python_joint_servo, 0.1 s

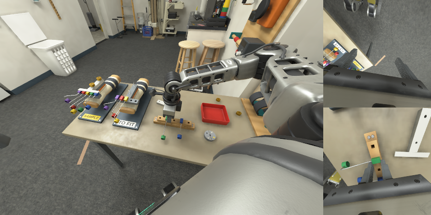R joints 83 60 -103 120 -104 76 15, 368 -240 853, 2 -2 -100, 73 -68 3, 22. L joints -30 126 50 122 -56 85 -125, 334 227 1095, 0 0 -100, 0 100 0, 110. Torso joints 406. Base. Head -31 47. Camera 108 -40 1279, 59 -35 -73, -51 -86 0
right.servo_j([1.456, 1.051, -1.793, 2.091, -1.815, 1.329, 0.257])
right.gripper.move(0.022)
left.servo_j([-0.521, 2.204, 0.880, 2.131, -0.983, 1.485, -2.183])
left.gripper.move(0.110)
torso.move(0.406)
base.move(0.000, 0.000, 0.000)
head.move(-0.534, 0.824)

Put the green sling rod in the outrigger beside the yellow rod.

right.servo_j([1.464, 1.054, -1.788, 2.096, -1.807, 1.338, 0.256])
right.gripper.move(0.010)
